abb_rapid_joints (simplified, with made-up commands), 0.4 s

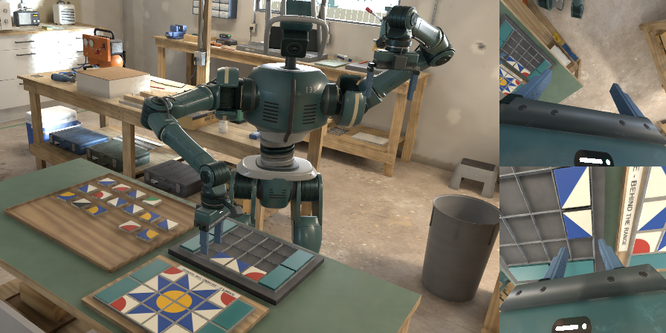R joints 89 40 -106 82 -89 73 -17, 526 -239 56, 0 -1 -100, 86 -52 0, 57. L joints 157 47 -119 99 -45 106 -132, 349 242 458, 1 0 -100, 0 100 0, 110. Torso joints 426. Base. Camera 1681 -238 750, -93 7 -37, 5 100 7
T_ROB_R: MoveAbsJ [88.7,40.4,-105.9,82.4,-88.9,73.5,-17.0], v10, fine, tool0;
T_ROB_R: g_MoveTo 56.9;
T_ROB_L: MoveAbsJ [157.1,46.7,-118.9,99.3,-44.6,106.4,-132.1], v10, fine, tool0;
T_ROB_L: g_MoveTo 110.0;
Set_torso [426.0];
Set_base [0.0,0.0,0.0];

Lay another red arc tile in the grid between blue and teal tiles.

T_ROB_R: MoveAbsJ [90.4,61.0,-106.8,96.5,-91.7,74.0,-56.4], v300, fine, tool0;
